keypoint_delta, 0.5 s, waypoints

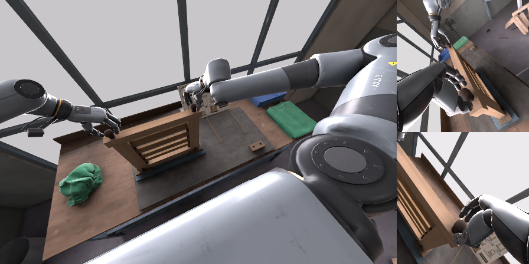R -23 429 453, 0 100 0, -71 0 71, 39, tips 16 18 124, 26 74 124, 6 74 125, -13 40 64. L -356 430 300, 0 100 1, -91 0 -41, 39, tips 17 -18 124, 26 -74 125, 6 -74 124, -13 -40 64. Base. Head -24 55. Camera 871, 0 82 57, 100 0 0

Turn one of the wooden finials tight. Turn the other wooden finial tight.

R500500499508500520492500480t500500500i500500500m500500500r500500502 L500500500514500484483500514t500500500i500501500m500500500r500500502
